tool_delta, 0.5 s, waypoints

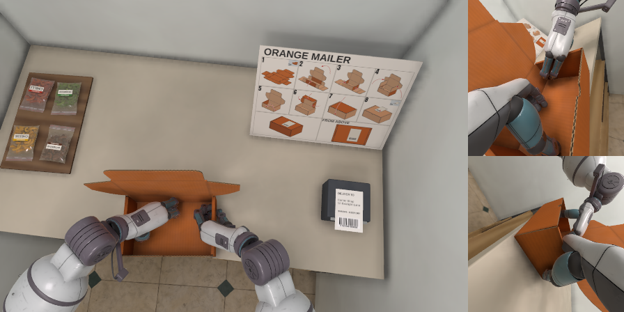R -41 982 142, 2 77 64, -100 -3 7, 4, tips 20 62 151, 30 85 153, 6 88 153. L -216 992 116, 0 100 3, -77 2 -64, 81, tips 24 -5 154, 30 -106 155, 6 -106 155. Base. Camera 1895, 0 95 31, 100 0 0

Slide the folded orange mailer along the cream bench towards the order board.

R503500510501500500497t505525488i500487497m500492498 L497497512501501500485t497490500m500499500 B632500501
